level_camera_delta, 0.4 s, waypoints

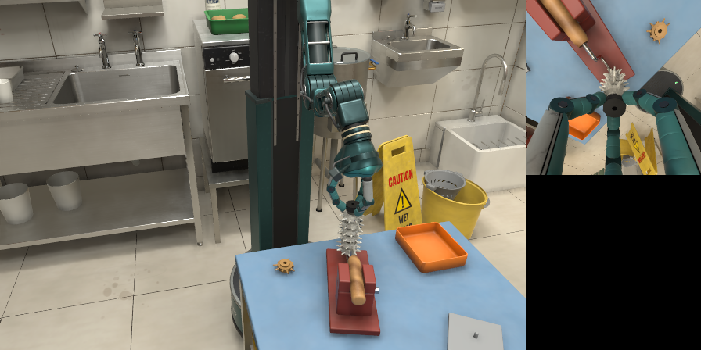R 191 559 817, 0 100 -1, -35 1 94, 26, tips 0 -20 152, 20 11 152, -18 10 152. Base. Camera 1591, -1 50 86, 100 2 0

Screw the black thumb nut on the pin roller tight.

R499500502501439501507t500496500i504502500m497502500 B500500500
